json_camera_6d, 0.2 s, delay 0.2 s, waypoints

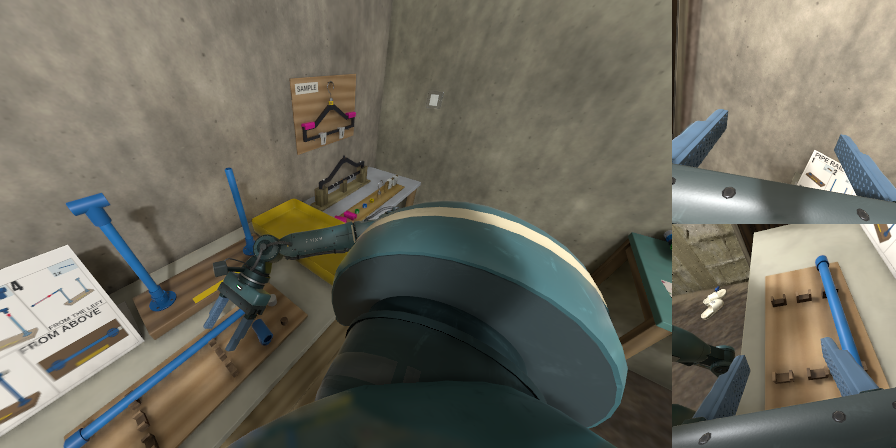R -253 240 492, -46 87 -17, -82 -34 46, 74. L -583 218 -204, -94 -14 31, 32 -65 69, 110. Base. Head -60 37. Camera 1440, 0 -80 -60
{"right": {"position": [-0.253, 0.240, 0.492], "rotation": [-0.342, -0.357, -0.869, -0.817, -0.343, 0.462], "gripper": 0.074}, "left": {"position": [-0.583, 0.218, -0.204], "rotation": [-0.103, -0.747, -0.657, 0.323, -0.650, 0.688], "gripper": 0.110}, "base": [0.000, 0.000, 0.000], "head": [-1.047, 0.639]}

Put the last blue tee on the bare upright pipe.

{"right": {"position": [-0.252, 0.240, 0.492], "rotation": [-0.349, -0.349, -0.870, -0.816, -0.344, 0.465], "gripper": 0.074}, "left": {"position": [-0.582, 0.217, -0.204], "rotation": [-0.102, -0.747, -0.657, 0.324, -0.649, 0.688], "gripper": 0.110}, "base": [0.002, 0.002, -0.172], "head": [-1.044, 0.640]}
